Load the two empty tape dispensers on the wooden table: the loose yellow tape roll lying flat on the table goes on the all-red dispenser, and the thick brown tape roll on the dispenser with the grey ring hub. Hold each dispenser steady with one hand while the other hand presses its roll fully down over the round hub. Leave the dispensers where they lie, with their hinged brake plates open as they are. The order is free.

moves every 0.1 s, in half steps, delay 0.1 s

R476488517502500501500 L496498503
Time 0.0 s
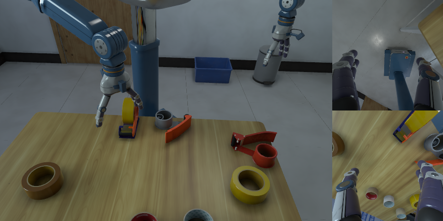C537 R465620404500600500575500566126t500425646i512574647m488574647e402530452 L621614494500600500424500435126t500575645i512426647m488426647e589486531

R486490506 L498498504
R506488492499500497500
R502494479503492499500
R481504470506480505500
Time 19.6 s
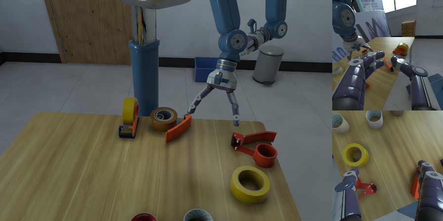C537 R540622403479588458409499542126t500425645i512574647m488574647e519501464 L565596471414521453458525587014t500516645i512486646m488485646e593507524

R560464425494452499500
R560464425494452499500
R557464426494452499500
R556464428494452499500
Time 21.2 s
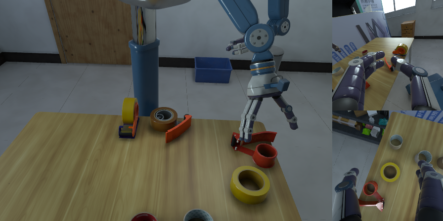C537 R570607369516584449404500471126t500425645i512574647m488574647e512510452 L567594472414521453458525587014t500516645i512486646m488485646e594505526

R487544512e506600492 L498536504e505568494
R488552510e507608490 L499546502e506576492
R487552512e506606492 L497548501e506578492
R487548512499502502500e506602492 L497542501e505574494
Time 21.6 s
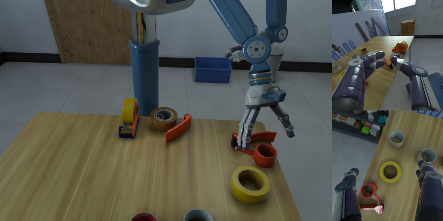C537 R570615369516585449404500471126t500425645i512574647m488574647e512518452 L567603472414521453459525587014t500516645i512486646m488485646e595512525

R487536512e505594494 L496532503e504564496
R487538513e504594493 L497532505e504564496
R487540513e504596493 L497534505e504566496
R487538512e504596493 L499534502e504566496
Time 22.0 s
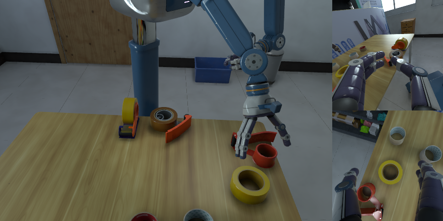C537 R570623369516584448404500471126t500425645i512574647m488574647e512527452 L567611472414521453459525587014t500516645i512486646m488485646e595521525

R488540510500500500500e504598493 L497538501e504570496
R491546509e504604493 L496544503e504574496
R491544509e506604492 L496542503e505572494
R491536509e505598494 L499536502e505568494
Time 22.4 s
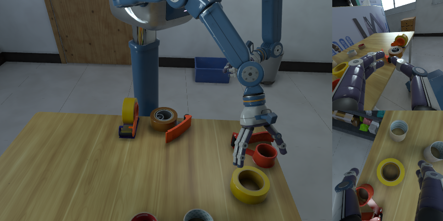C537 R570632368516584449404500471126t500425645i512574647m488574647e512535452 L567620472414521453458525587014t500516645i512486646m488485646e595529525

R491534509e505596494 L499536502e504566496
R491540509e505602494 L498540504e504572496
R492544507e505604494 L496544503e504574496
R492540507e505600494 L496540503e504570496
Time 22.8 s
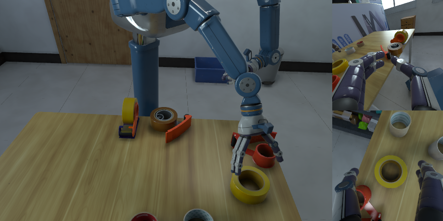C537 R570641369516584449404500471126t500425645i512574647m488574647e512544452 L567628472414521453458525587014t500516645i512486646m488485646e595538525

R492528507e505590494 L496530503e504560497
R493512505 L498514504
hold
hold
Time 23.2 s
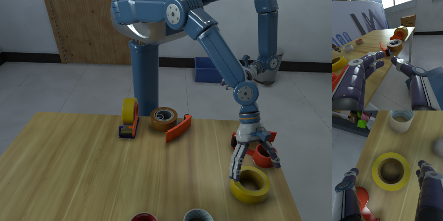C537 R570646368516584449404500471126t500425645i512574647m488574647e512551452 L567633472414521453458525587014t500516645i512486646m488485646e594545526

hold
hold
R487518507
R483538507
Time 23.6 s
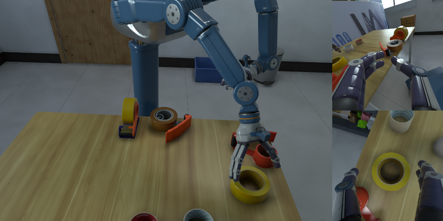C537 R570646369516584449404500471126t500425645i512574647m488574647e512551452 L567633472414521453458525587014t500516645i512486646m488485646e595545526

R485548508
R490544506
R491542509
R491532509
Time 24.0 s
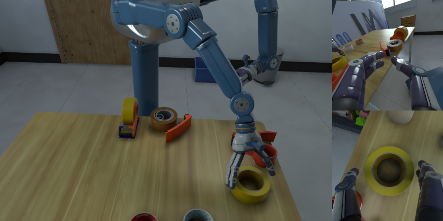C537 R569657369516585449404500471126t500425645i512574647m488574647e512558451 L567634472414521453458525587014t500516645i512486646m488485646e595545526

R488518510
R489502508
hold
hold
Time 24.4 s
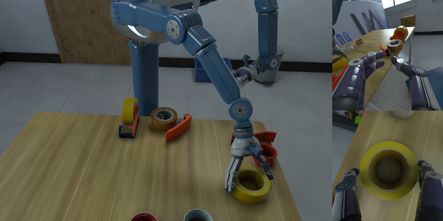C537 R569661369516585449404500471126t500425645i512574647m488574647e512563450 L567633472414521453458525587014t500516645i512486646m488485646e595545526

hold
hold
R491494509
hold
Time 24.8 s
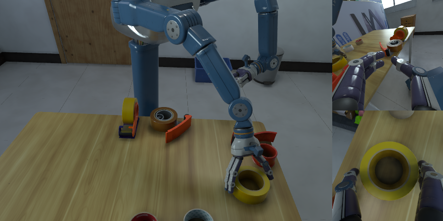C537 R569661369516585449404500471126t500425645i512574647m488574647e512563450 L567634472414521453458525587014t500516645i512486646m488485646e595545526

hold
hold
Rt500512500i500488500m500488500 L498502490500492500500
Rt500513500 L500504478499486502500
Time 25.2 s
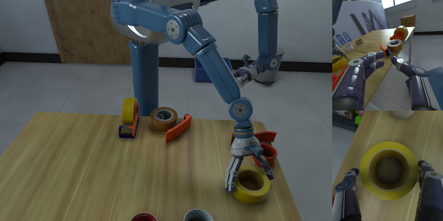C537 R569661369516585449404500471126t500425645i512574647m488574647e512563451 L567634472414521453458525587014t500516645i512486646m488485646e595545526

Rt500512500i500489499m500490499 L498504472497486501500
Rt500508499i500505499m500504499 L499504470498486499500
Rt500500502i500499501m500498501 L501506467500482500500
Rt500510504i500489503m500489503 L500506464499480502500
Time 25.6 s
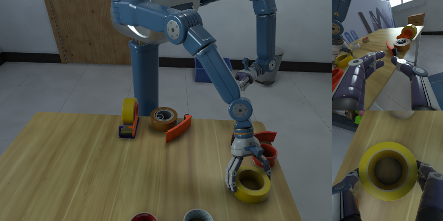C537 R569661369516585449404500471111t500438645i512567646m488567646e512563451 L568635465420520444449526582014t500516645i512486646m488485646e593546524

Rt500518504i500479503m500478503 L500508460497478501500
Rt500524502i500480502 L500508455497476501500
Rt500526501i500481501m500481501 L500508455499476502500
R490492511 L499506457499478502500
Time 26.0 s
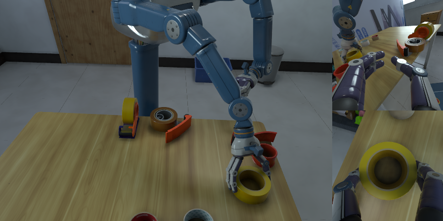C537 R569660368516584449404500471107t500438647i512562648m488562648e512562451 L569637456429519432437526573014t500516645i512486646m488485646e590548520

R490470511m500481502 L499506457497480501500
R493442510m500480502 L500506455497480501500
R500416513497502501500 L499506457497482501500
R507406526497504501500 L498506459500482500500
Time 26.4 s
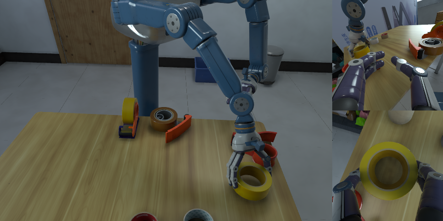C537 R569654369516585449404500471107t500439647i512563647m488563647e512557451 L570639445439517422427526563014t500516645i512486646m488485646e585551517

R526430551497510501500 L500506460500482500500
R544464573500514500500 L499506457499484502500
R556486589500516500500 L501506458497484501500
R558492590500516500500 L501506462498486499500
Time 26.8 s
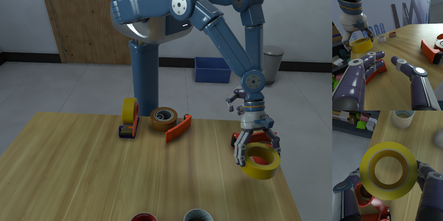C537 R576642379512584448402500478107t500439647i512563647m488563647e516546458 L570641435449516416420525554014t500516645i512486646m488485646e580554513

R558494590498516499500 L497504470500488500500
R554496585498516499500 L496502478500490500500
R540504567500512500500 L496502480499492502500
R522512545500506500500 L497500483499494502500
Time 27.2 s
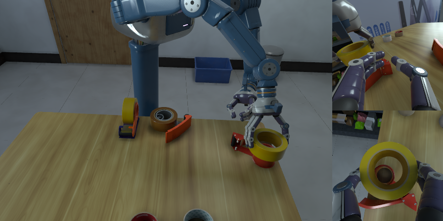C537 R588642396505584446401500490107t500439647i512563647m488563647e525548470 L571642429456516412416526547014t500516645i512486646m488485646e577557511

R504510522500502500500 L496500489500496500500
hold
hold
hold
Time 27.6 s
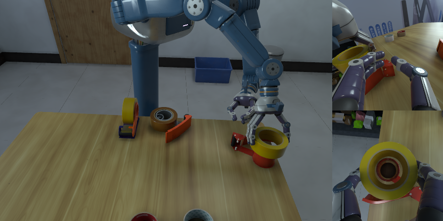C537 R590645400504584446400499492107t500439647i512563647m488563647e528551473 L571643426458516411414525545014t500516645i512486646m488485646e576558510

R496494507
hold
Rt500524501i500479502m500479502
hold
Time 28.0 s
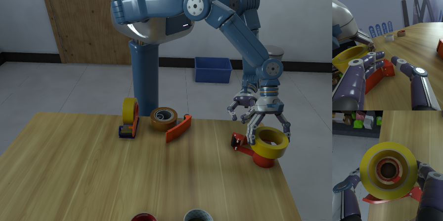C537 R591644400504584446400499491107t500439647i512563647m488563647e528551473 L571643426458516411414525545014t500516645i512486646m488485646e576558510

hold
hold
L494496504
hold
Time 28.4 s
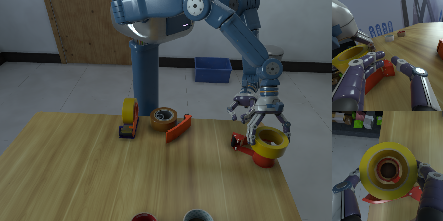C537 R591644400504584446400499491107t500438647i512563647m488563647e528551473 L571643426458516411414525545014t500516645i512486646m488485646e576558510

hold
hold
R494502504 L487504487
R495508502 L480512468
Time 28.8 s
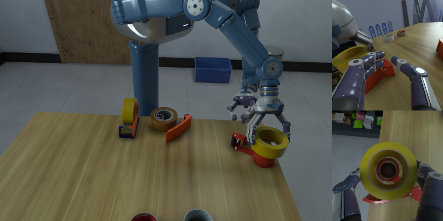C537 R591644399504584446400499491107t500438647i512563647m488563647e528551473 L571643426458516411414525545014t500516645i512486646m488485646e575558510

L476518459
L479518462
R494494508 L483518476
L490516493
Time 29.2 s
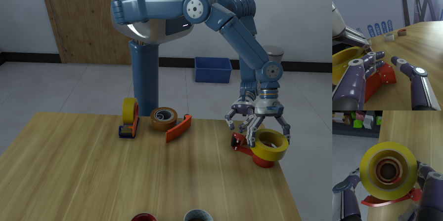C537 R591646399504584446400499491107t500438647i512563647m488563647e528553472 L568647417457516411415525545014t500516645i512486646m488485646e573565509

L494516504
L496514507
L495508506
hold
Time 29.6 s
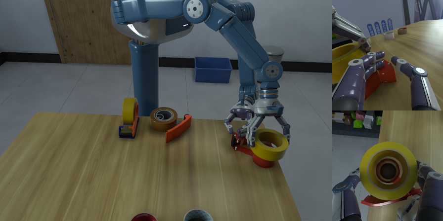C537 R590646399504584446400499491107t500438647i512563647m488563647e528553472 L567651417458516411414526545014t500516645i512486646m488485646e573570509

hold
Lm500501500
hold
hold
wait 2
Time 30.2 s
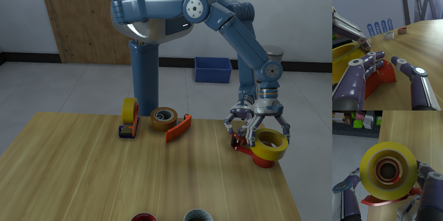C537 R590646399504584446400499491107t500438647i512563647m488563647e528553472 L567651417458516411414526545014t500516645i512486646m488484646e573570509

R497496505 Lm500502500
Lm500502501
hold
R495496506
hold
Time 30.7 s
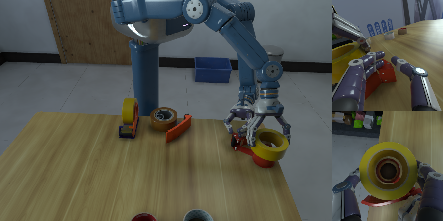C537 R591646399504584446400499491107t500438647i512563647m488563647e528553472 L567651417458516411414526545014t500516645i512486646m488485647e573570509

R495498506
R495502506
R495508506 Lm500502499
R495514506
R494516508
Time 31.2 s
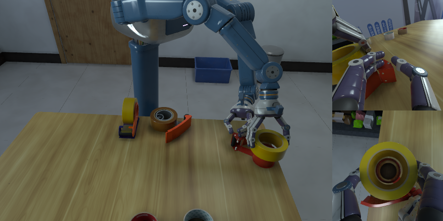C537 R591647399504584446400499491107t500438647i512563647m488563647e528554471 L567651417458516411414526545014t500516645i512486646m488485647e573570509

R492518507 Lm500501499
R492520507
R492524507500500500500
R491528509
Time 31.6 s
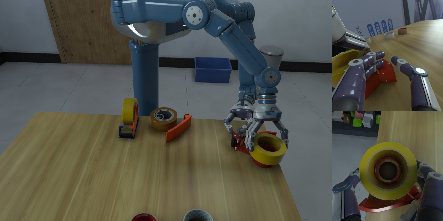C537 R591652399504584446400499491107t500438647i512563647m488563647e528558470 L567651417458516411414526545014t500516645i512486646m488485647e573570509

R491528509
R489526508 Lm500502499
R489520508
R489512508
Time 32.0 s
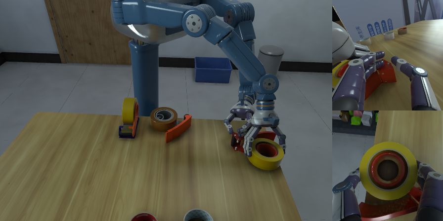C537 R590659399504584446400499492107t500438647i512563647m488563647e528564469 L567651417458516411414526545014t500516645i512486646m488485647e573570509

R490506511
hold
hold
hold
